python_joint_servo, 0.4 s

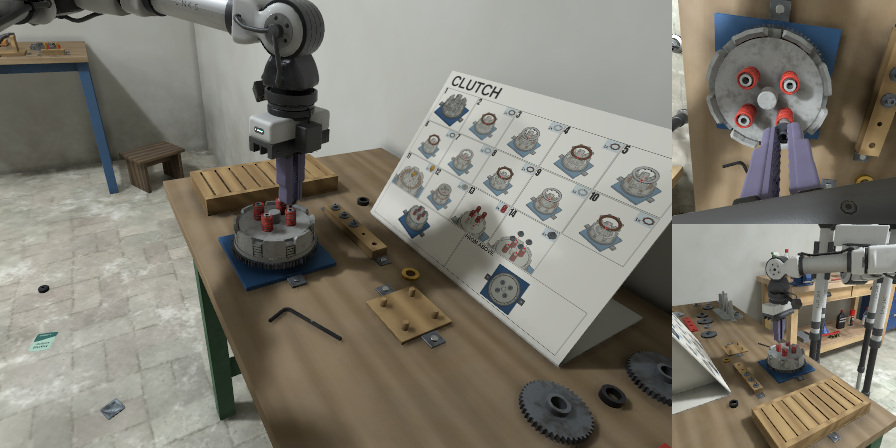R joints -26 103 91 121 -101 -83 -161, 578 -234 117, -1 1 -100, 92 -39 -1, 9. Torso joints 621. Base. Camera 71 -459 392, 83 25 -51, 31 -95 5
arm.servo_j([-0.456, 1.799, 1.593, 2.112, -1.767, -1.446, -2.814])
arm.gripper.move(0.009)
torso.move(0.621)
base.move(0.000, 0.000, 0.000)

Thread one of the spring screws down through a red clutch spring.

arm.servo_j([-0.459, 1.796, 1.597, 2.122, -1.750, -1.436, -2.820])
arm.gripper.move(0.000)
